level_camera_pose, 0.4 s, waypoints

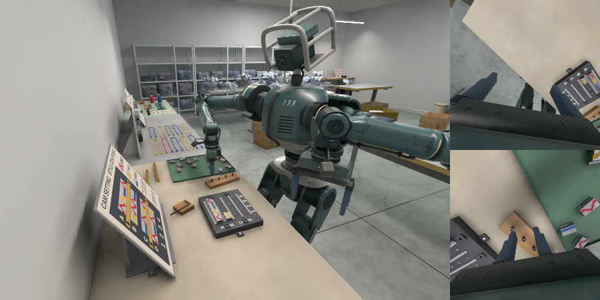R -64 506 970, 0 100 -2, -3 2 100, 34. L 237 342 481, 0 100 0, -82 0 57, 110. Base. Camera 574, 0 38 92, 100 0 0
R484627493500600498497502600034 L559585370500600500418500557110 B500500500

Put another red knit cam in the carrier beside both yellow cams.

R480627521500600500563500578034
